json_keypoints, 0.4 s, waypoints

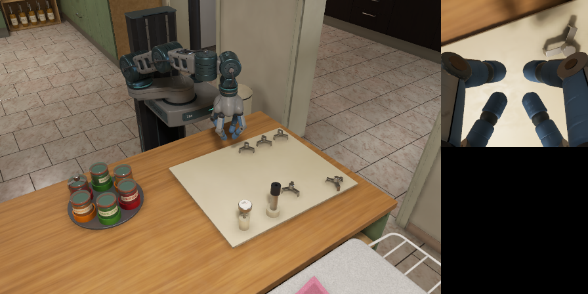R 480 -29 115, 0 0 -100, 91 42 0, 33, tips 0 -26 157, 26 0 158, 0 26 157, -25 0 157. Base. Camera 1382 -676 847, -67 46 -58, 56 83 0
{"arm": {"points": [480.6, -29.4, 235.2, 456.3, -40.2, 115.2, 504.3, -18.1, 115.1], "thumb": [0.0, -25.7, 157.1], "index": [26.1, 0.0, 157.5], "middle": [0.0, 26.1, 157.3], "ring": [-25.4, 0.0, 157.1]}, "base": [0.0, 0.0, 0.000]}

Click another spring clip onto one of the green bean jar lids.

{"arm": {"points": [492.3, 51.3, 221.0, 468.2, 40.3, 101.0, 516.0, 62.8, 100.9], "thumb": [0.0, -25.9, 157.2], "index": [25.4, 0.0, 156.9], "middle": [0.0, 25.4, 157.4], "ring": [-25.5, 0.0, 156.4]}, "base": [0.1, 0.0, 0.000]}
